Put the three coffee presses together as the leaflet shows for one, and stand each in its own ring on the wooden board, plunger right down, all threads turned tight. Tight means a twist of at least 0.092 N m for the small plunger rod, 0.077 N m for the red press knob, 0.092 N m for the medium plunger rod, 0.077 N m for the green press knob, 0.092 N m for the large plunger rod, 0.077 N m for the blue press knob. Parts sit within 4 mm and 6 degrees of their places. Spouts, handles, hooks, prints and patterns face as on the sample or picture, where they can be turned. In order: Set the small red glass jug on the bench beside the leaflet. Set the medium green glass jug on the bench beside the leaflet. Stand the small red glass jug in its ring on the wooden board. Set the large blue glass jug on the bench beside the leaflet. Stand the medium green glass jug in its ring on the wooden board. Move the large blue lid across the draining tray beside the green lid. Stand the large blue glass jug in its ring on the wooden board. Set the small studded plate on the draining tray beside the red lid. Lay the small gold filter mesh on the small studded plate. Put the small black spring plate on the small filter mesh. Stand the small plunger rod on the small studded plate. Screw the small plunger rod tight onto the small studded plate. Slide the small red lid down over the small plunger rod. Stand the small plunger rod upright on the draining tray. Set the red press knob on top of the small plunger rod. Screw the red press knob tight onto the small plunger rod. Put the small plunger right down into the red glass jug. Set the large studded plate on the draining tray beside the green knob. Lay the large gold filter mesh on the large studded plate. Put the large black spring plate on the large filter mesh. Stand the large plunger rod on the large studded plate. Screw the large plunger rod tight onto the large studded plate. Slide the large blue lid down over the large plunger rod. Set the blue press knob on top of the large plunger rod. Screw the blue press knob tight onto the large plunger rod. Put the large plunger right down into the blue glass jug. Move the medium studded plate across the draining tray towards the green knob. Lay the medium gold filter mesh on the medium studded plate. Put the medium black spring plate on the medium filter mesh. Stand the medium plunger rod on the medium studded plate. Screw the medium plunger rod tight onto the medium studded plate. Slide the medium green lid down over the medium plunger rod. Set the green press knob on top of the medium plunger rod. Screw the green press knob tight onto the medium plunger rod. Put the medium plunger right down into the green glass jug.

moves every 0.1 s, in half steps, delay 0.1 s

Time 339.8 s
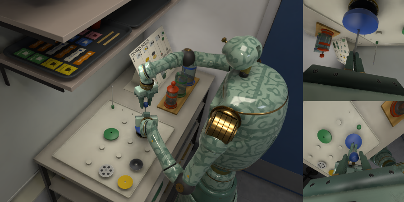C543 R505748503500600500578500562035e556702552 L505767506491547588401500490005e552768405

R500498500500388500500
R500498500500388500500
R500500500500386500500
R502500499500386500500
R502500499500388500500
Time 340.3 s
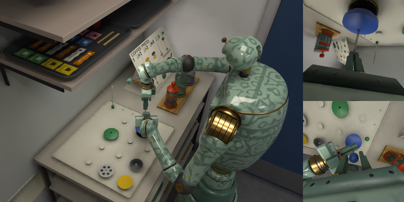C543 R505748503500600500486500599035e556710550 L505767506491547588401500490005e552768405

R500500500500388500500e502512493
R500500500500388500500e500504497
R500498500501388502500
R502498499501386502500
R500498500502394499500
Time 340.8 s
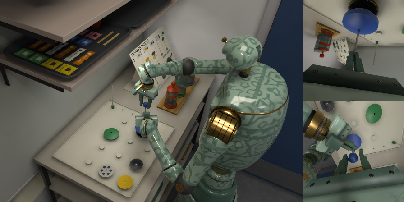C543 R505748503500600500408500540035e557715548 L505767506491547588401500490005e552768405

R500500500502432499500
R501500502500474500500
hold
R502498499500500500486
R502500499
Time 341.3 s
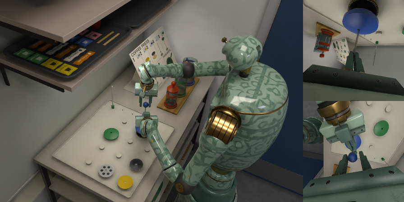C543 R505748503500600500400500500035e557718546 L505767506491547588401500490005e552768405

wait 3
R500500500500502500494
hold
hold
L503500500501500502540
L503500500501500502540
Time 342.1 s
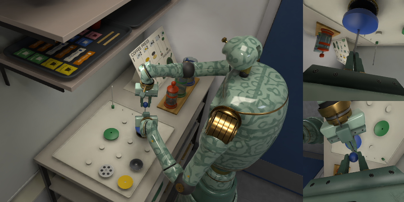C543 R505748503500600500400500500026e557718546 L505767506491547588401501489005e552768405

L503498500501500502540
L500498500500500500540
L500500500500500500540
L500500500498500501529
hold
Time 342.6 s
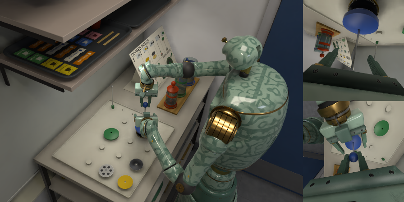C543 R505748503500600500400500500026e557718545 L505767506491547588401500490105e553768405

L500498500500500500500
R500492500
R500480500
R500460500
R503438500
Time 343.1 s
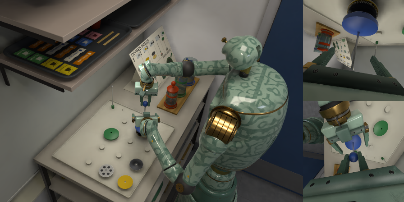C543 R505746503500600500400500500026e557716546 L505767506491547588401500489110e553768405

R503422500
R500414500
R500412500
R502416499
R503430500
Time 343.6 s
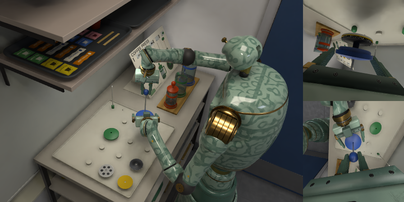C543 R505725503500600500400500500026e555699548 L505767506491547588401500489110e553768405

R502450499
R500470500
hold
hold
hold
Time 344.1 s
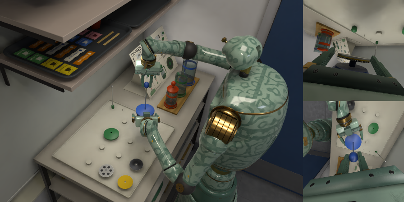C543 R505715503500600500400500501026e555688547 L505767506491547588401500489110e553768405

L502498499500500500469
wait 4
L501500502500500500492
hold
hold
hold
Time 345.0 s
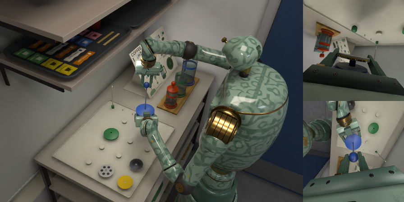C543 R505716503500600500400500501026e555688547 L505767506491547588401500489085e553768405

R502498499501544502490e501492502
R503498500501590502500
R503498500498614501500
R501498502498616501500
R500498500500616500500
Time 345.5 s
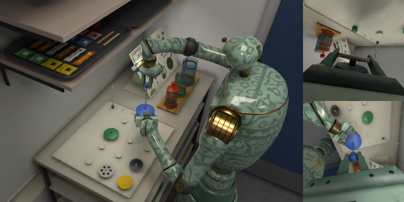C543 R505716503500600500419500558026e555684548 L506767506492547588400500491085e552767405

R500498500501616502500
R503498500501616502500
R503498500501616502500 L502498499
R503500500501616502500
R502500499501616502500
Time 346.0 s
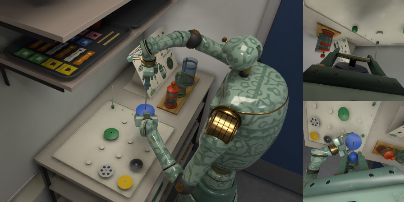C543 R505715503500600500509500600027e558674549 L506767506492547588400500491085e552767405

R503500500501614502500
R503500500501616502500
R501500502501616502500
R501500502501616502500e508476491
R500498500500616500500e501494494
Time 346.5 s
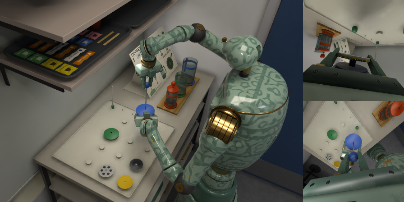C543 R505715503500600500590500544026e561664548 L506767506492547588400500491085e552767405

R502500499500616500500e500502500
R503500500501616502500e501500502
R503500500501616502500e501500502
R500498500500616503500e500498500
R500500500500616503500e500494497
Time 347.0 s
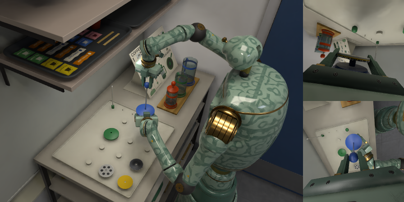C543 R505715503500600500584500445027e561663547 L506767506491547588400500491085e552767405

R502500499501616502500e502498499
R502500499501618502500e499502498
R502498499501616502500e501502502
R501498502500614503500e500500503
R501500502500616503500e499496498
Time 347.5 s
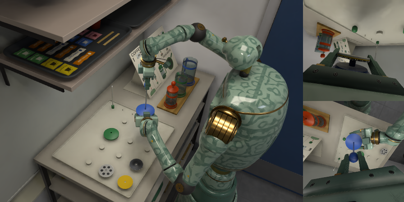C543 R505715503500600500497500400027e561663547 L506767506492547588400500491085e552767405

R501500502501618502500e500496497
R502498499501616502500e502494496
R502498499501616502500e502494496
R501500502501616502500
R501500502501608502500
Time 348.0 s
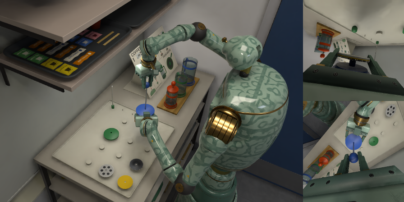C543 R505715503500600500412500452026e562662547 L506767506492547588400500491085e552767405

R503498500500572500500
R502498499500530500500
hold
hold
hold
R503500500500498500500
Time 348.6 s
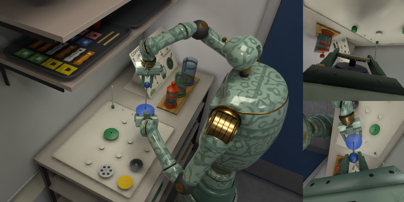C543 R505715503500600500400500491026e563658545 L505767506491547588400499490085e552768405

hold
R503498500500498500500
hold
hold
R500500500 L500498500502500499525
hold
